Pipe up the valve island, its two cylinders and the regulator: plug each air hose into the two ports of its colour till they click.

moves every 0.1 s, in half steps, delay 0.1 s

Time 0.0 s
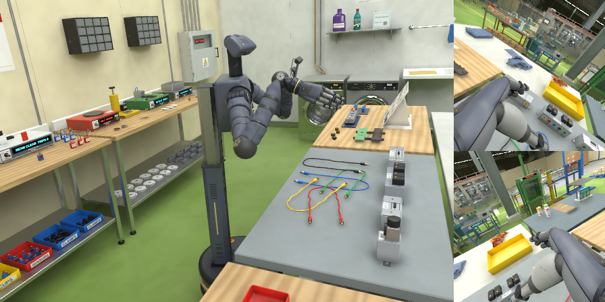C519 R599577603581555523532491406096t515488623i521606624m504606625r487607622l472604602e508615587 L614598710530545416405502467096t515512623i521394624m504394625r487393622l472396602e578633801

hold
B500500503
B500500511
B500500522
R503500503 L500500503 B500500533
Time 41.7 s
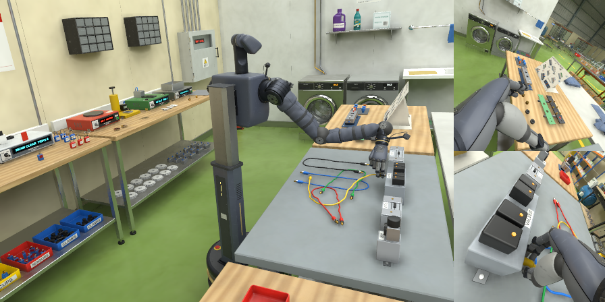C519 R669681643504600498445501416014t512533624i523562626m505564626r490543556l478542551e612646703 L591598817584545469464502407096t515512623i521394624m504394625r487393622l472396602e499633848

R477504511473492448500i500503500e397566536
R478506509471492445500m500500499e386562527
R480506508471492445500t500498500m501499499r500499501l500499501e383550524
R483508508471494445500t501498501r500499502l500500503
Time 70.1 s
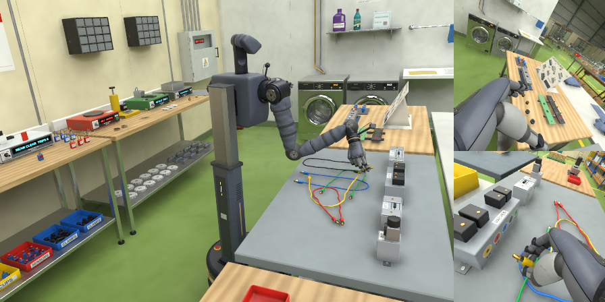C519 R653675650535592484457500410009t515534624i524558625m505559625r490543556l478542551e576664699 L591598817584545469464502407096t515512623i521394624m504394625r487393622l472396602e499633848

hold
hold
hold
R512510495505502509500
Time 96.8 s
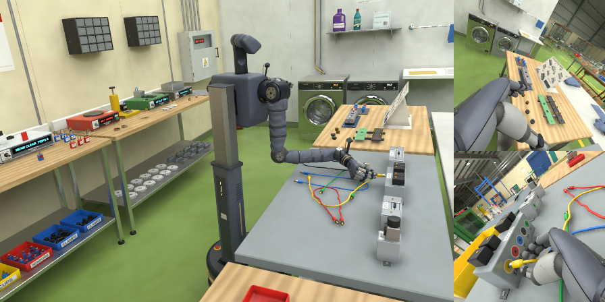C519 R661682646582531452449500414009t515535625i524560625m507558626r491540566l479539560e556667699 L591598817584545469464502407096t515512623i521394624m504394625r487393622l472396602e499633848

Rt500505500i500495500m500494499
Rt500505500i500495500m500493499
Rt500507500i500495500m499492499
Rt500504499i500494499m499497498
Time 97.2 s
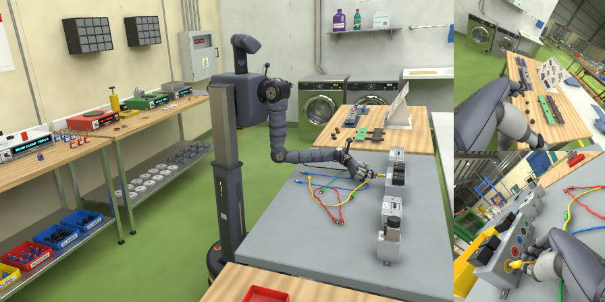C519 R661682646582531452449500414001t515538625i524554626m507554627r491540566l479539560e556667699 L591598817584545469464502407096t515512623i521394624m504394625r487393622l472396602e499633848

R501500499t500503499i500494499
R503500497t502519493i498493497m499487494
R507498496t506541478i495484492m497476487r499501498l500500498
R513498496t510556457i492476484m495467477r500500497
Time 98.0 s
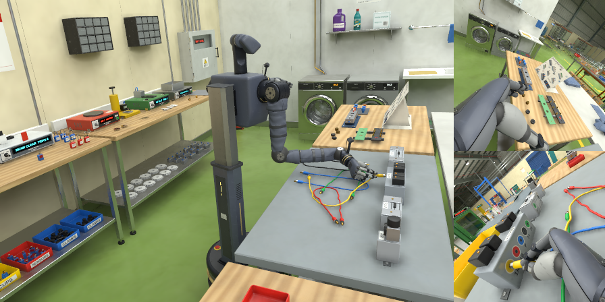C519 R662681646582531451449500414000t513541625i522543622m506553626r491540562l479540557e558667699 L590598817584544468464502407096t515512623i521394624m504394625r487393622l472396602e499633848

Rt513557453i493479485r500500497l501501498
R533498488l500500498
Rr500501497l500500498
Rl500500498
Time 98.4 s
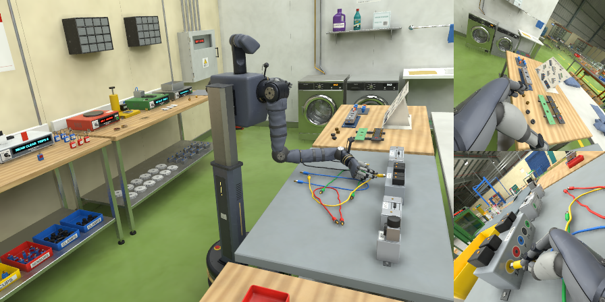C519 R662681646581532451448500414000t513541624i522543622m506553626r491540559l479540554e559667699 L590598817584544468464502407096t515512623i521394624m504394625r487393622l472396602e499633848

hold
Rr499501499l500501498
Rr499501499
hold
Rr500501499
Rr500502499l500501500
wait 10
R537498490
R540498490
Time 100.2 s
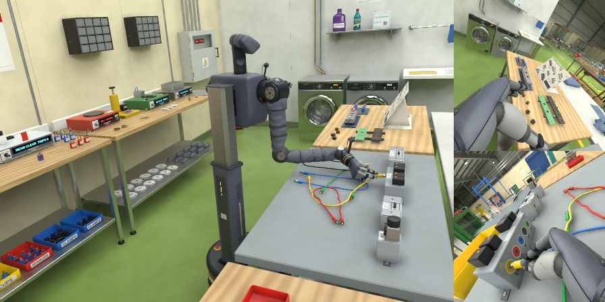C519 R662681646581532451448500414000t513542624i522543622m506554626r490543556l478542551e559667699 L590598817584544468464502407096t515512623i521394624m504394625r487393622l472396602e499633848

R544498489
R547498489
hold
R546496487m496464477
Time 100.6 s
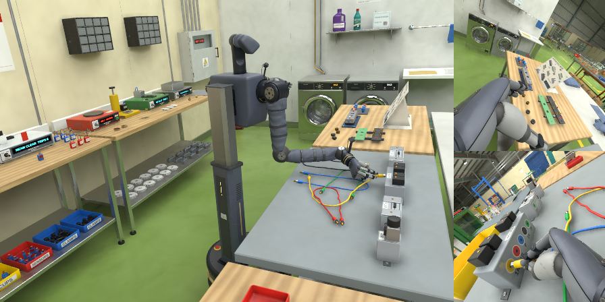C519 R663681646580532450448500415000t513543624i522543622m506555625r490543556l478542551e560667699 L589598818584544468464502407096t515512623i521394624m504394625r487393622l472396602e499633848

hold
hold
hold
hold
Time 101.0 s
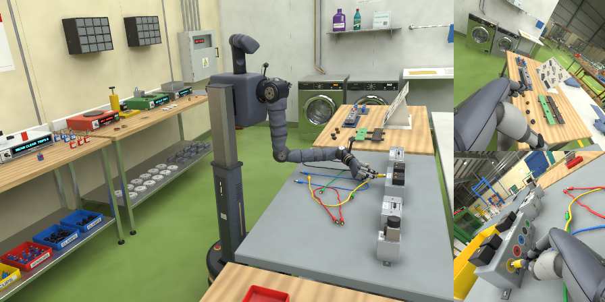C519 R663681646580533450447500415000t513543623i522542622m506555625r490543556l478542551e561667699 L589598818584544468464502407096t515512623i521394624m504394625r487393622l472396602e499633848

hold
hold
hold
R546498485
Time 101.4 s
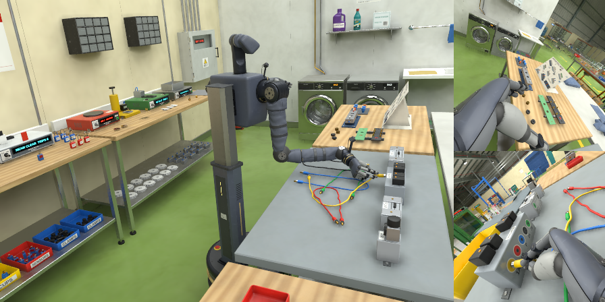C519 R663681646580533450448500415000t513543623i522542622m506555625r490543556l478542551e561666699 L589598818584544468464502407096t515512623i521394624m504394625r487393622l472396602e499633848

R550498483
R554498482
R557498479
R512512495501500501500t513554455
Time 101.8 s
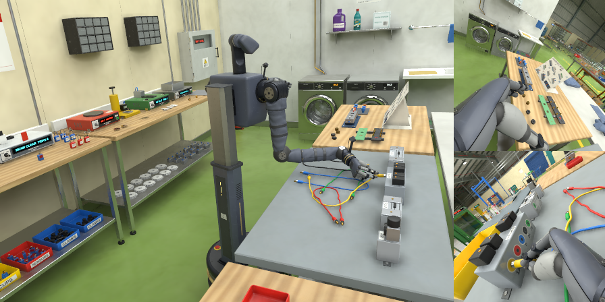C519 R664681646580533450447500415000t512544623i522542622m506556625r490543556l478542551e562666699 L589598818584544468464502407096t515512623i521394624m504394625r487393622l472396602e499633848

hold
hold
Rt513554455
Rt512552458i494482487m496466478
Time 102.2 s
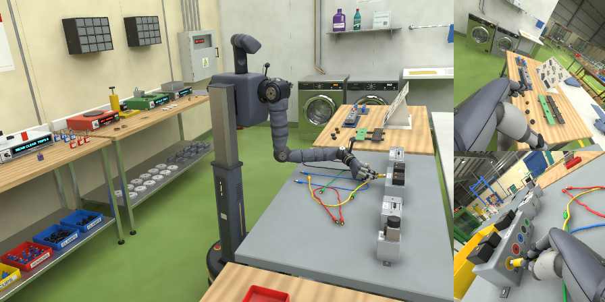C519 R663682646580534450447500415000t513543623i522542622m506555626r490543556l478542551e560667700 L591598817584544468464502407096t515512623i521394624m504394625r487393622l472396602e499633848

Rt512553457i494481487m496465478
Rt513554456
Rt513554455i494480486m496465477
R519500491497496497500m496464477
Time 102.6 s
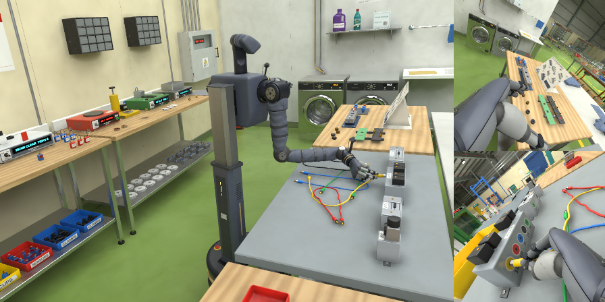C519 R663682646580534450447500415000t513543623i522542622m506555626r490543556l478542551e561667700 L590598817584544468464502407096t515512623i521394624m504394625r487393622l472396602e499633848

R526496490497494494500
R536496486497494494500
R550496481t512552460i494482487m496466479
R562494475t511548465i495484489m497468481
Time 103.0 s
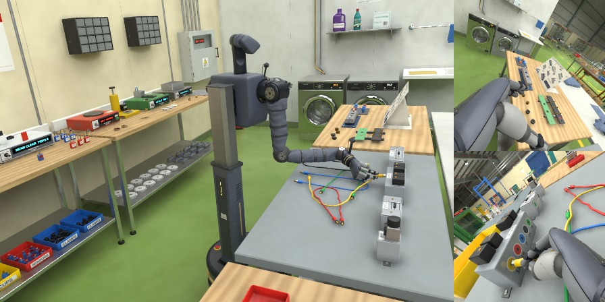C519 R664682646581531451448500414000t512543623i521542622m506555625r490543556l478542551e561667699 L590598817584544468464502407096t515512623i521394624m504394625r487393622l472396602e499633848

R573494470t510545470i496486492m497470484r500499501l500499501
R566498468t509542474i496489493m498472486
R512514492501500501500t508537479i497491495m498474488r500499502l501499501
Rt507532483i498493496m499476489l501499501
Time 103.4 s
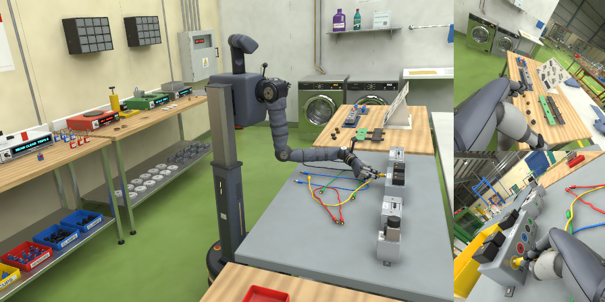C519 R666681646581532451448500415000t512546623i522543622m505556627r490542557l478541552e564666699 L588598819584544468464502407096t515512623i521394624m504394625r487393622l472396602e499633848

Rt506527487i498494497m498476489r500500502l501499502
Rt505525488i498495497m498478489
Rt506520491i499497499m498483491
Rt506521490m498482490r500499501l500500501
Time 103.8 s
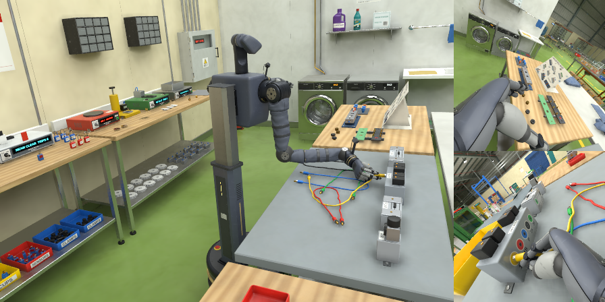C519 R667683646581533451448500414000t512548622i521542622m507553628r490542559l479540554e563666700 L591598817584545469464502407096t515512623i521394624m504394625r487393622l472396602e499633848

Rt506523489i499495497m497482489
Rt506524488m497481489
Rt507525487i499495497
Rt504508496m498496496
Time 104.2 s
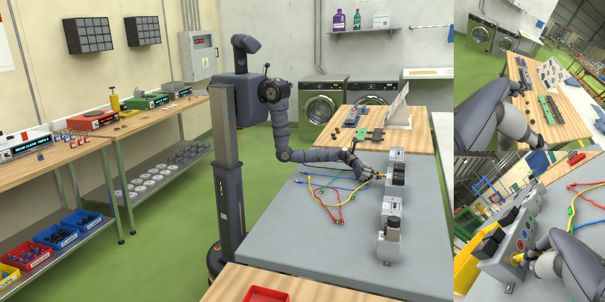C519 R667683646581533451448500414000t512547623i522542622m507553628r490541560l478540554e563666700 L591598817584545469464502407096t515512623i521394624m504394625r487393622l472396602e499633848

Rt499476501m497513499
Rm497513499
Rm499513499
Rm499515499
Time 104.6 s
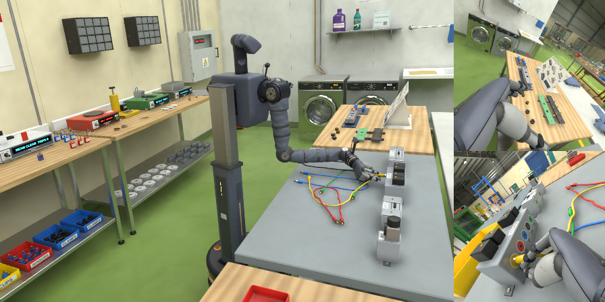C519 R667683645581533451448500415005t509530623i520537619m505564627r490541560l478540554e564666700 L591598817584545468464502407096t515512623i521394624m504394625r487393622l472396602e499633848

Rm499513499
hold
hold
hold
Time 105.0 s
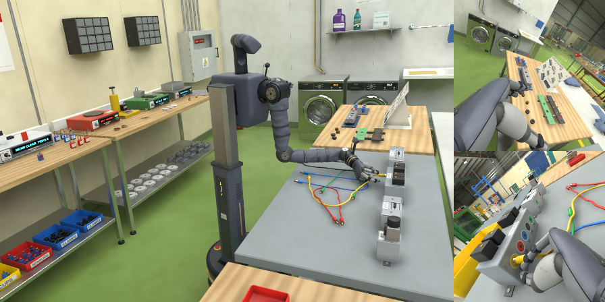C519 R667683645580533451448500415018t511524624i520536619m504578626r490541560l478540554e564666699 L591598817584545468464502407096t515512623i521394624m504394625r487393622l472396602e499633848

hold
R500492500
R500482500501500501500
R500470500505500509500
R497460503507500516500
